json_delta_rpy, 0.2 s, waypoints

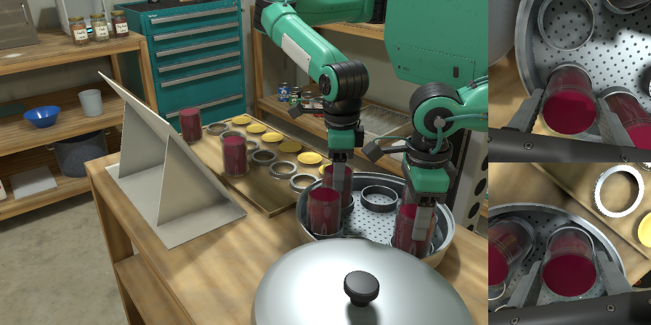R 580 108 870, -1 0 -100, -68 -74 1, 65. L 580 297 870, 0 0 -100, -68 -74 0, 65. Base. Camera 1136 624 1326, -47 -74 -49, -83 56 -5

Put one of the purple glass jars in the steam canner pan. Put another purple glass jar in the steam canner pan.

{"right": {"position": {"x": -1.2, "y": 0.0, "z": -4.9}, "rotation": {"roll": 0.1, "pitch": -0.1, "yaw": 0.0}, "grip": 0.51}, "left": {"position": {"x": -0.5, "y": -0.7, "z": -5.1}, "grip": 0.51}}
